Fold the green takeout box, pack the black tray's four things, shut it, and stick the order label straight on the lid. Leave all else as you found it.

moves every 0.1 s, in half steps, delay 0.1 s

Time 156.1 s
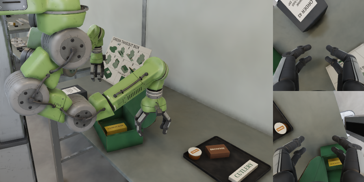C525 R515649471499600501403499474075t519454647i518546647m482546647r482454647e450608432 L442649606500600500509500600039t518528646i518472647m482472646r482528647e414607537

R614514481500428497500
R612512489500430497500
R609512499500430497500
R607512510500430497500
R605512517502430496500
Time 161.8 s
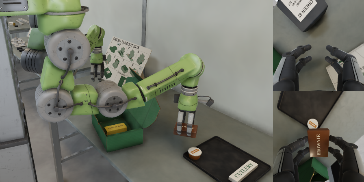C525 R542644469501600501466501406051t519467646i518534646m482534647r482467647e472601440 L442649606499600500509500600039t518528646i518472647m482472646r482528647e414607537

R397490497500532503500
R384492502500534503500
R374494509500534503500
R370500521500536503500
R373506536500536503500
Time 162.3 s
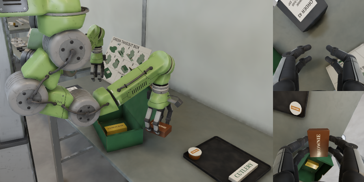C525 R514642469501600501440501420051t519467646i518534646m482534647r482467647e450604432 L442649606499600500510500600039t518528646i518472647m482472646r482528647e414607537

R390516556500536503500
R410524571500536503500
R430530584501534504500
R443532589501532504500e526520526
R452530585501530502500e523510533 Le500498500
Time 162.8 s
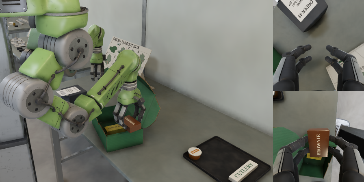C525 R488647484501600500418501443051t519467646i518534646m482534647r482467647e444611427 L442649606499600500510500600039t518528646i518472647m482472646r482528647e414607537

R458524576501528502500e520504535
R469516554503520500500e512504528
R482508530503510500500
R493502510503504500500
R498498501
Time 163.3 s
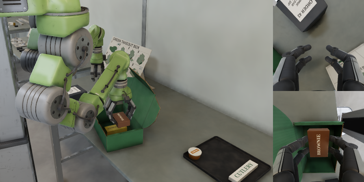C525 R479653501500600499408500460051t519467646i518534646m482534647r482467647e448613435 L442649606499600500510500600039t518528646i518472647m482472646r482528647e414607537

hold
hold
R499528498
R499558498
R499572498
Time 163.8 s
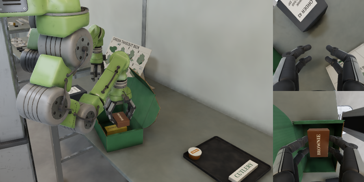C525 R479655502500600500408500461051t519467646i518534646m482534647r482467647e448614435 L442649606499600500510500600039t518528646i518472647m482472646r482528647e414607537

R499568498
R498562497
R498552497
R499538498
R499528498
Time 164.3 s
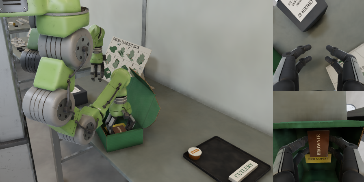C525 R479672502500600500408500461051t519467646i518534646m482534647r482467647e448623433 L442649606499600500510500600039t518528646i518472647m482472646r482528647e414607537

R499514498
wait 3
Rt500503499i500494499m500495499r500505499
Rt500499500i500499500m500499500r500501500
Ri500501500m500501500r500499500
Rt500499500i500502500m500502500r500499500
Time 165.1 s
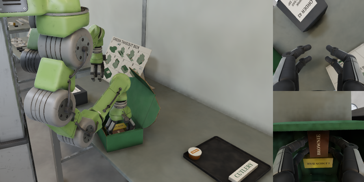C525 R479676502500600500408500461053t519466646i518535647m482535647r482466647e447625432 L442649606499600500510500600039t518528646i518472647m482472646r482528647e414607537

Rt500498500i500502500m500502500r500498500
Rt500497500i500503500m500503500r500497500
Rt500493500i500506500m500506500r500493500
Ri500505500r500494500
Rt500496500
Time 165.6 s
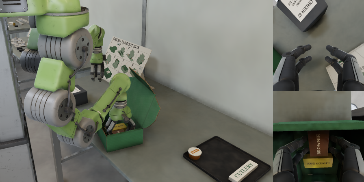C525 R479676502500600500408500461063t519460647i518540647m482540647r482461647e447625432 L442649606499600500510500600039t518528646i518472647m482472646r482528647e414607537

hold
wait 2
R500470497
R500418497
R500386486
R501384463500502500500
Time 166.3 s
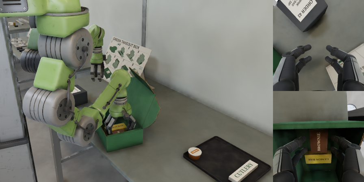C525 R479668502500600500408500461067t519458647i518542647m482542647r482458647e448622433 L442649606499600500510500600039t518528646i518472647m482472646r482528647e414607537

R503406432
R507436399498504501500e461442434 Le500502500
R523462381498506501500e452460436
R547476383497506500500e453480462
R577492409497506500500e479500505
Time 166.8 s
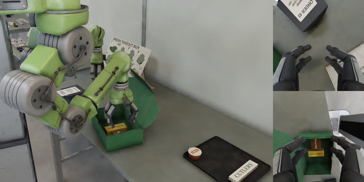C525 R482647482500600501407500464067t519458647i518542647m482542647r482458647e440609422 L442648606500600500509500600039t518528646i518472647m482472646r482528647e414607537

R607506447497506500500
R626516474497506500500
R633520487497506500500
R634522488499506498500
R632522490500506497500
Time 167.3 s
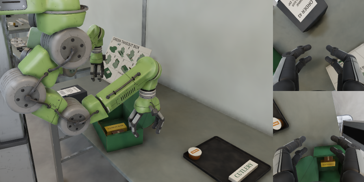C525 R509649469499600500405499469067t519458647i518542647m482542647r482458647e447610431 L442649606500600500509500600039t518528646i518472647m482472646r482528647e414607537

R631522495
R632522502499504496500
R627522510499506496500
R618520517500506497500
R592514519500504497500
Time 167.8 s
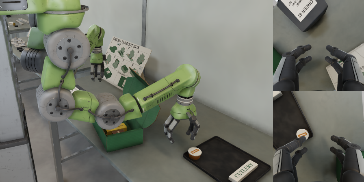C525 R543655470499600500404499473067t519458647i518542647m482542647r482458647e474611442 L442649606500600500509500600039t518528646i518472647m482472646r482528647e414607537

R555508512
R522502504
R504498499
hold
hold
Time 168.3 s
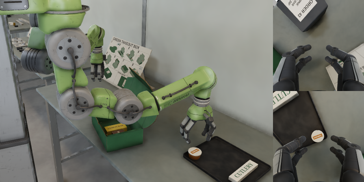C525 R556657473499600499403499475067t519458647i518542647m482542647r482458647e486609445 L442649606499600500509500600039t518528646i518472647m482472646r482528647e414607537

hold
hold
R500500500
hold
hold
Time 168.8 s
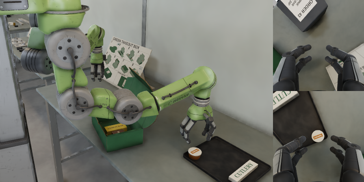C525 R557657473500600500403500475067t519458647i518542647m482542647r482458647e486609445 L442649606499600500510500600039t518528646i518472647m482472646r482528647e414607537

R500532500t500499500i500501500r500499500
R503566500
R503574500
R500562500
R499546498
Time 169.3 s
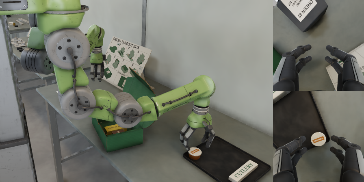C525 R557668473499600499403499475069t519457647i518542647m482542647r482458647e486613446 L442649606499600500509500600039t518528646i518472647m482472646r482528647e414607537

R496532498
R498516497
R499510498
R499504498
hold
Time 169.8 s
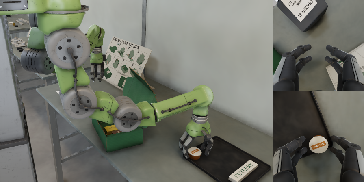C525 R557676473500600500403500475069t519457647i518542647m482542647r482458647e485616445 L442649606499600500509500600039t518528646i518472647m482472646r482528647e414607537

hold
Rm500501500
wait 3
Rt500505500i500495500m500495500r500505500
hold
Rt500505500i500495500m500495500r500505500
Rt500505500i500495500m500495500r500505500
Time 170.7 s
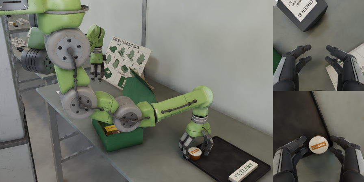C525 R557676473500600500403500475062t519461647i518539647m482540647r482461647e485616445 L442649606499600500509500600039t518528646i518472647m482472646r482528647e414607537

Rt500505500i500495500m500495500r500505500
Rt500505500i500495500m500495500r500505500
Rt500505500i500495500m500495500r500505500
Rt500505500i500495500m500495500r500505500
Rt500505500i500495500m500495500r500505500
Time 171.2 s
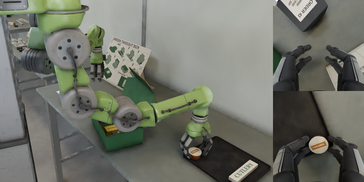C525 R557676473500600500403500475049t519468647i518533647m482533647r482467647e485616445 L442649606499600500509500600039t518528646i518472647m482472646r482528647e414607537

Rt500505500i500495500m500495500r500505500
Rt500505500i500495500m500494500r500505500
Rt500505500i500495500m500494500r500505500
Rt500502499i500497499m500496499r500503499
Rt500505498i500492497m500492497r500508497
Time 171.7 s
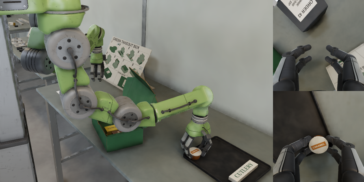C525 R557676473500600500403500475037t519474647i518527647m482528647r482473647e485616445 L442649606499600500509500600039t518528646i518472647m482472646r482528647e414607537

Rt500506498i500490497m500489497r500510497
Rm500491498
hold
hold
R493452497
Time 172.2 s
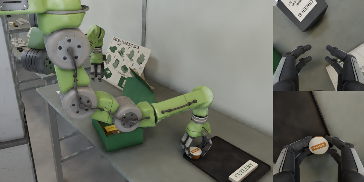C525 R557676473500600500403500475032t519476646i518524646m482525646r482475646e485616445 L442649606499600500509500600039t518528646i518472647m482472646r482528647e414607537

R486408498
R458402500
R425422502500498500500
R404440499
R396452498500496503500
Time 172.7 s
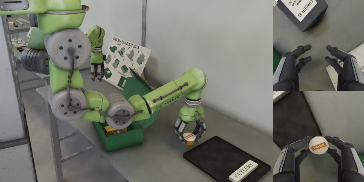C525 R547657473501600500403501474032t519476646i518524646m482525646r482476646e479613444 L442649606499600500509500600039t518528646i518472647m482472646r482528647e414607537

R389462493500496503500
R390468490500496503500
R388472484500496503500
R390474483500496503500
R388478491500496503500
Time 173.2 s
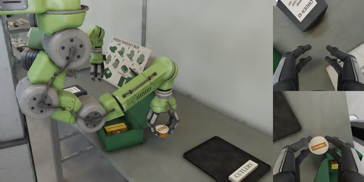C525 R519648471502600500404501471032t519476646i518524646m482525646r482476646e457611436 L442649606499600500510500600039t518528646i518472647m482472646r482528647e414607537

R388482508500496503500e431478458 Le500502500
R399492537500496503500
R413500564500496503500
R430510584501496504500
R441512596501496504500
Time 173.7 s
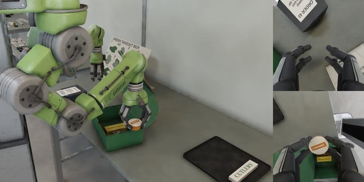C525 R493645479501600500406501467032t519476646i518524646m482525646r482476646e443608427 L442649606499600500509500600039t518528646i518472647m482472646r482528647e414607537

R447514601500496503500e532510541
R447514601501496502500e526500548 Le500502500
R446514600e522502555
R446512600503496500500e519502562
R446512600e514502568
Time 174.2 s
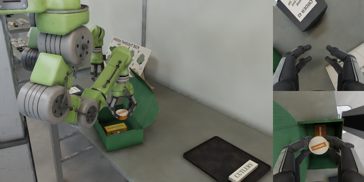C525 R480649506500600499407500464032t519476646i518524646m482525646r482476646e450610437 L442649606499600500510500600039t518528646i518472647m482472646r482528647e414608537

R446512600503496500500e509500572
R451512593
R456508583503498500500
R469506556503498500500
R481504528
